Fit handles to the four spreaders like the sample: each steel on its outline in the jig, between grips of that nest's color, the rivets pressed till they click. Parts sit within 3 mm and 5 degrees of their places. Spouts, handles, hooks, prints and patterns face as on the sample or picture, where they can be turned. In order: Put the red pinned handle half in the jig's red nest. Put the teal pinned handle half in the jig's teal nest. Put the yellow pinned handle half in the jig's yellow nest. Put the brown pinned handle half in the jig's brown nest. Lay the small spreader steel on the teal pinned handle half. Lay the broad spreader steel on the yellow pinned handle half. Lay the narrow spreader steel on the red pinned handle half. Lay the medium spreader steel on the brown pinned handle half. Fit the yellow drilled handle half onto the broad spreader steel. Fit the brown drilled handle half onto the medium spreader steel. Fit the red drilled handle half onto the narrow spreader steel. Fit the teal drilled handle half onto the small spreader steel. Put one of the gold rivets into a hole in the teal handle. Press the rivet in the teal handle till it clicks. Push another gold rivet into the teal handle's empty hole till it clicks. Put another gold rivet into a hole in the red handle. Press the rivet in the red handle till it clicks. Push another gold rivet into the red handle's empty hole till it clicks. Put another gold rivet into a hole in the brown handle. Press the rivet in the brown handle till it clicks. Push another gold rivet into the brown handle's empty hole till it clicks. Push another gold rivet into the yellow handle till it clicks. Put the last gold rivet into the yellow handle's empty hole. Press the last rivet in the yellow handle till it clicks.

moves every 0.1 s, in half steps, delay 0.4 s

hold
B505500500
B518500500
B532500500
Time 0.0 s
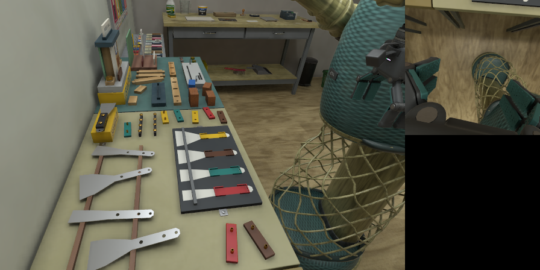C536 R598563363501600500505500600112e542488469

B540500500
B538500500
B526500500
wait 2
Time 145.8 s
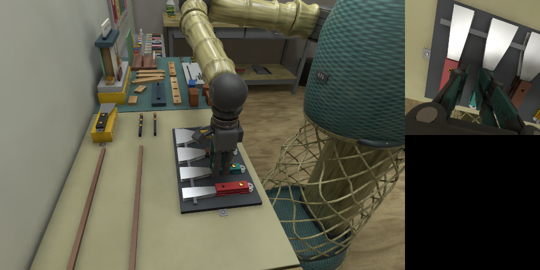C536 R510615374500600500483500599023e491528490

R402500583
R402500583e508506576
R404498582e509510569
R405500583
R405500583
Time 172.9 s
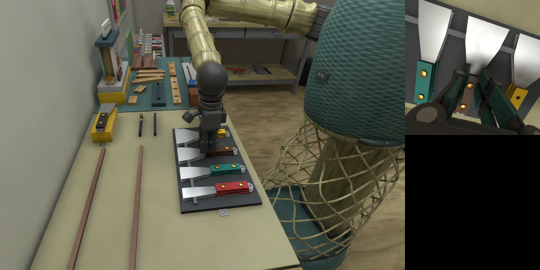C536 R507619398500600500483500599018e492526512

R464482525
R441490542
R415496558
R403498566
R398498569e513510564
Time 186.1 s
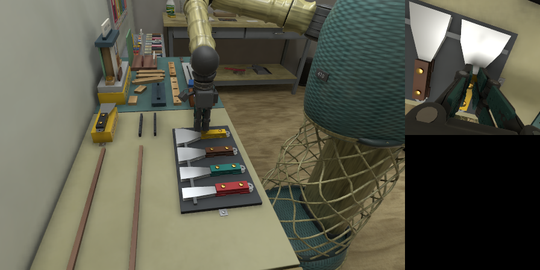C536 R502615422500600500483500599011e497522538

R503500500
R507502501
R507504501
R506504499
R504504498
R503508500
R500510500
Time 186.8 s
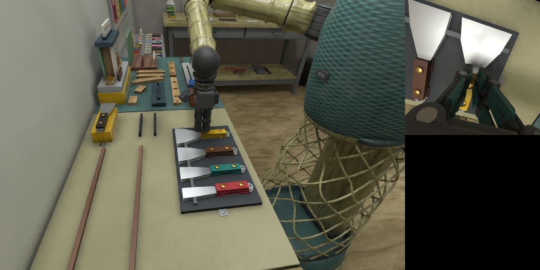C536 R503616423500600500483500599011e497522538

R500510500
R500510500
R501512498
R500500500
hold
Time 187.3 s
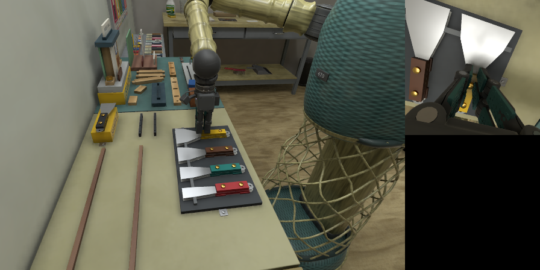C536 R503618423500600500483500599011e497523538

hold
hold
hold
hold
R501500498500500500510
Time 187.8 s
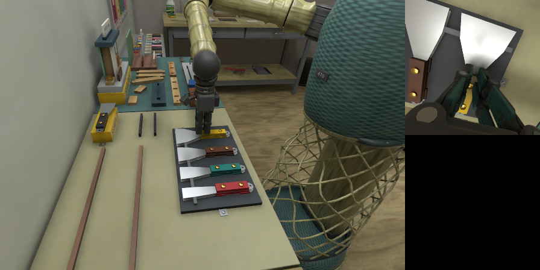C536 R503618423500600500483500599011e497523538

R501500498500500500506
hold
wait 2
R500494500
R500488500
R501490498
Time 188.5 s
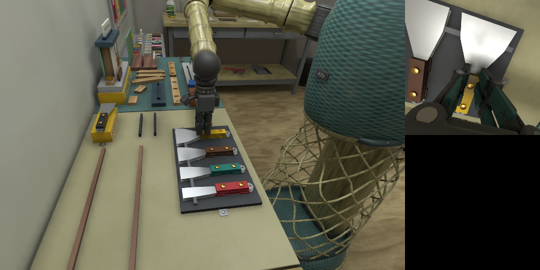C536 R503619423500600500483500599017e497523537

R501496498
hold
R500500500500500500482
hold
hold
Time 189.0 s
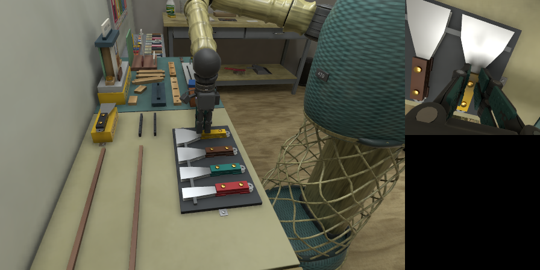C536 R503617423500600500483500599018e497522538

hold
R501502498
R500510500
R500518500
R500522500
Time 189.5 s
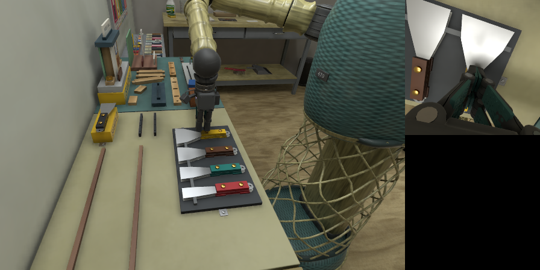C536 R503617423500600500483500599000e497522538

R500530500
R500540500
R500544500
R502546501
hold
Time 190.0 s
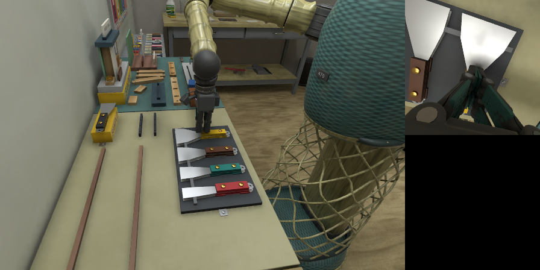C536 R503618423500600500483500599000e497523537

hold
R502528501
R502506501
R503470500e505486504
R504430501500500503540e508470512
R516406503500500500540e513452513
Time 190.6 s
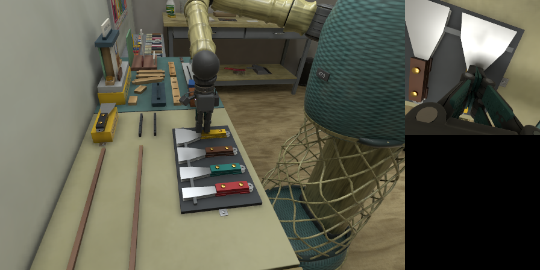C536 R503618423501600500483500599000e497523537

R525408504500500500540e514448514
R527424504500500500540
R525438504501500498540
R522456502501500498540
R514474501500500500534
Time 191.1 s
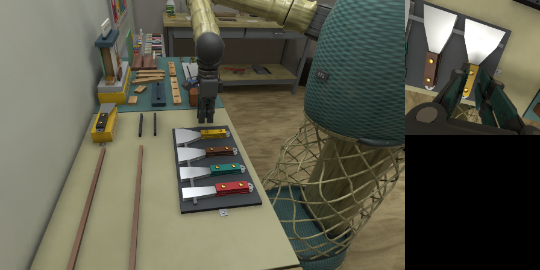C536 R506601423499600499483500599042e500514540

R507490501
R503498500501500498500
R500500500
hold
hold
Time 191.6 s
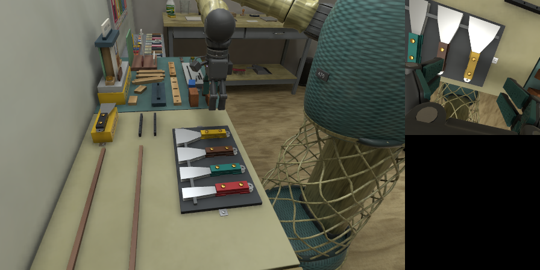C536 R511590424499600499483500599111e502508542

hold
hold
hold
hold
hold
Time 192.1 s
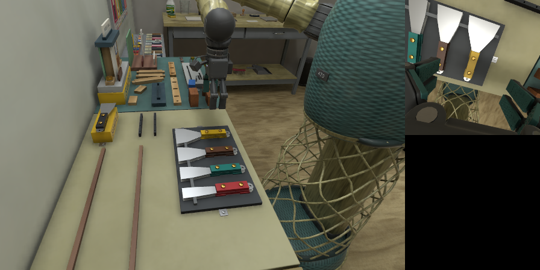C536 R511590424500600500483500599112e502508542

hold
hold
hold
hold
hold
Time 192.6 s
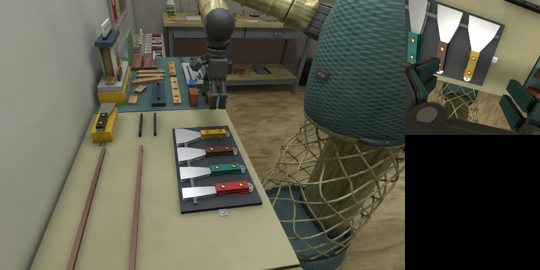C536 R511590424500600500483500599112e502508542

done
